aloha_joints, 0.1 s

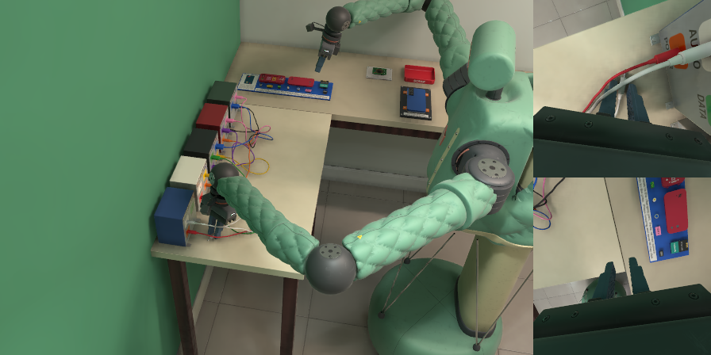R joints 129 81 -116 131 -90 85 -130, 590 -423 201, 26 0 -97, -2 -100 0, 23. L joints 94 48 -103 99 -104 84 -69, 835 301 15, 14 22 -96, 84 -54 0, 17. Torso joints 540. Base. Camera 492 1458 1366, 11 -72 -68, -99 -16 1
[1.648, 0.830, -1.803, 1.736, -1.808, 1.473, -1.204, 0.15, 2.244, 1.412, -2.023, 2.281, -1.564, 1.491, -2.263, 0.21, 0.540, 0.000, 0.000, 0.000]

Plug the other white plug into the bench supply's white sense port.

[1.648, 0.830, -1.803, 1.736, -1.808, 1.472, -1.204, 0.00, 2.244, 1.412, -2.023, 2.281, -1.564, 1.491, -2.263, 0.21, 0.540, 0.000, 0.000, 0.000]
